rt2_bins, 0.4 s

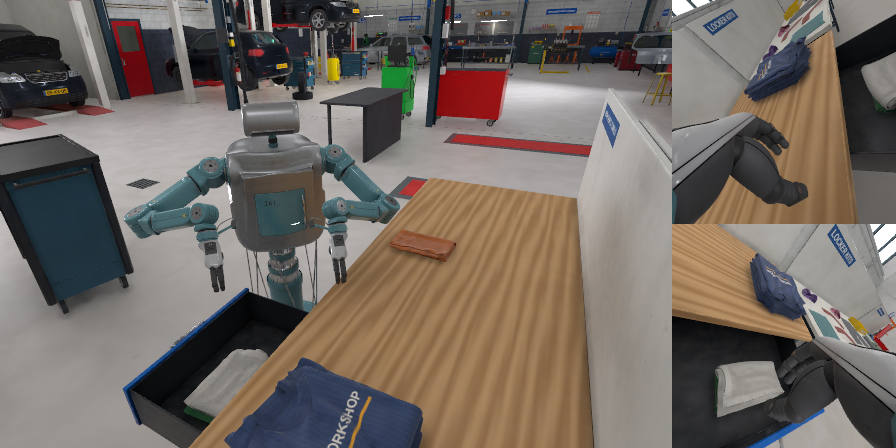R 493 -256 933, 0 0 -100, 100 0 0, 36, tips 15 21 125, 21 72 125, 4 73 125. L 521 120 902, 0 0 -100, -99 11 0, 56, tips 15 -11 124, 21 -82 125, 4 -82 125. Base. Camera 1531 -167 1623, -86 24 -45, 29 96 -3

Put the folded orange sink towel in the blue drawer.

0 128 128 128 128 128 128 159 128 128 128 128 128 128 128 128 128 128 128 128 128 128 128 106 128 128 128 128 128 128 128 128 128 94 130 179
